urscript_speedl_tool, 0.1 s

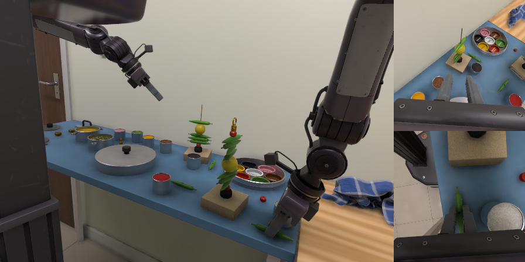R 202 351 461, -30 94 18, 52 0 86, 13. L -131 119 858, 67 72 17, 24 1 -97, 25. Base. Camera 1188, 2 27 96, 100 -7 0

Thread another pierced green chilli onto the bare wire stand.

speedl(in_tool([0.018, 0.000, -0.053, 0.00, 0.00, 0.00]), a=5) # right
rq_move(231) # right
speedl(in_tool([0.000, 0.000, 0.000, 0.00, 0.00, 0.00]), a=5) # left
rq_move(197) # left
set_base([0.000, 0.000, 0.00])
